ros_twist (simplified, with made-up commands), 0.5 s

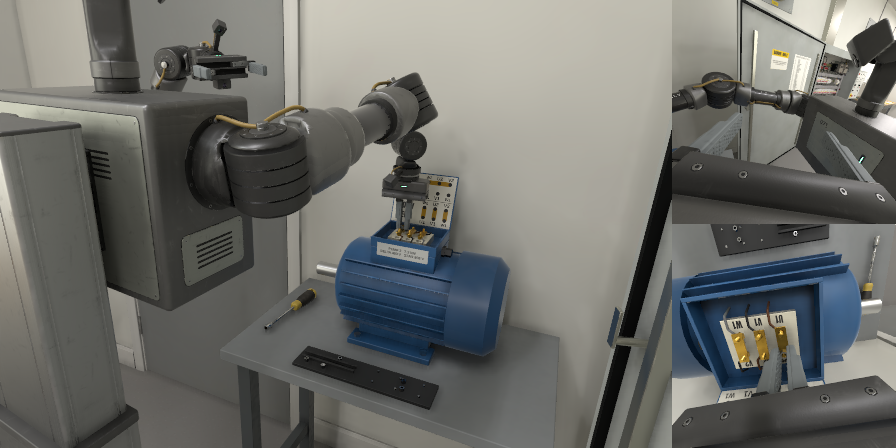R 676 -211 302, 0 0 -100, -18 98 0, 9. L 370 61 673, -46 -89 -7, -88 46 -6, 110. Base. Camera -394 -632 701, 81 47 -33, 51 -86 2

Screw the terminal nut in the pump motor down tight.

right_twist: {linear: {x: 0.001, y: -0.002, z: 0.000}, angular: {x: 0.01, y: 0.01, z: 0.00}}
right_gripper: {position: 0.024}
left_twist: {linear: {x: 0.000, y: 0.000, z: 0.000}, angular: {x: 0.00, y: 0.00, z: 0.00}}
left_gripper: {position: 0.110}
cmd_vel: {linear: {x: 0.000, y: 0.000}, angular: {z: 0.000}}
